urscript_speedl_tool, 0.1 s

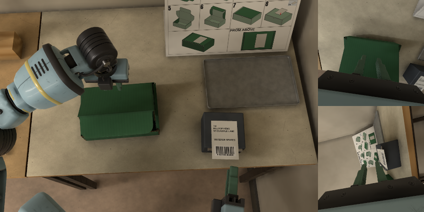R 181 846 110, 17 13 98, -3 99 -12, 26. L -143 815 348, 1 100 0, 100 -1 0, 30. Base. Camera 978, -1 94 33, 100 1 0

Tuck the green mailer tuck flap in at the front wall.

speedl(in_tool([-0.119, -0.047, 0.013, 0.00, -0.09, -0.01]), a=5) # right
rq_move(196) # right
speedl(in_tool([0.020, 0.000, 0.040, 0.00, 0.00, -0.09]), a=5) # left
rq_move(185) # left
set_base([0.000, 0.000, 0.00])
